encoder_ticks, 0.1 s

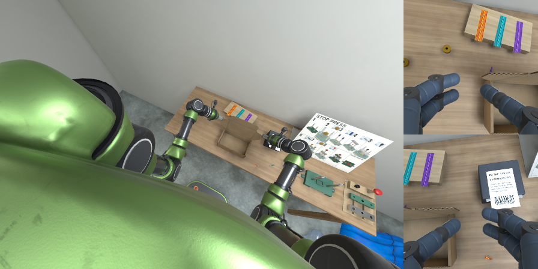R joints 6 2 102 46 -82 75, 583 -181 218, 50 5 -87, 2 -100 -4, 27, tips 0 -22 144, 12 23 146, -12 23 146. L joints 9 1 101 50 -82 71, 580 188 213, 52 -9 -85, -2 -100 9, 26, tips 0 21 144, 12 -22 145, -12 -22 145. Torso joints 796. Base. Camera 88 30 981, 38 21 -90, 48 -88 0
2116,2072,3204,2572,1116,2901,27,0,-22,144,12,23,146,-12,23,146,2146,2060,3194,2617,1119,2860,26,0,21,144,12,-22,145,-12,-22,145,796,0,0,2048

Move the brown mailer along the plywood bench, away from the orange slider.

2088,2038,3196,2565,1156,2900,30,0,-27,146,12,25,147,-12,25,147,2112,2027,3190,2604,1158,2864,34,0,27,145,12,-25,146,-12,-25,146,796,0,0,2048
